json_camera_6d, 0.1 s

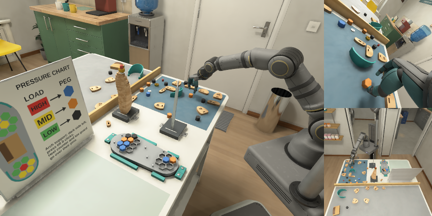R 168 -102 1112, -7 81 58, -45 -54 71, 21, tips 12 16 104, 13 62 105, 6 36 62. Base. Camera 596, 7 -81 -58
{"arm": {"position": [0.168, -0.102, 1.112], "rotation": [-0.889, 0.214, -0.405, -0.453, -0.540, 0.710], "gripper": 0.021, "thumb": [0.012, 0.016, 0.104], "index": [0.013, 0.062, 0.105], "middle": [0.006, 0.036, 0.062]}, "base": [0.000, 0.000, 0.000]}

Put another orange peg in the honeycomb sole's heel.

{"arm": {"position": [0.167, -0.096, 1.114], "rotation": [-0.881, 0.224, -0.417, -0.468, -0.536, 0.702], "gripper": 0.021, "thumb": [0.012, 0.016, 0.104], "index": [0.013, 0.063, 0.105], "middle": [0.006, 0.036, 0.062]}, "base": [0.000, 0.000, 0.000]}
